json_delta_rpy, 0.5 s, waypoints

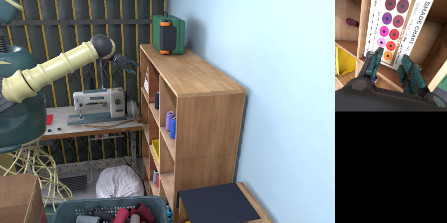R 723 416 558, 86 7 -50, 50 3 87, 49. Base. Camera 613 -1480 1108, 16 89 -42, 99 -17 2

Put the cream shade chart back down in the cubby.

{"arm": {"position": {"x": 107.8, "y": 9.9, "z": -11.3}, "rotation": {"roll": -0.7, "pitch": 3.7, "yaw": 0.2}, "grip": 0.80}}
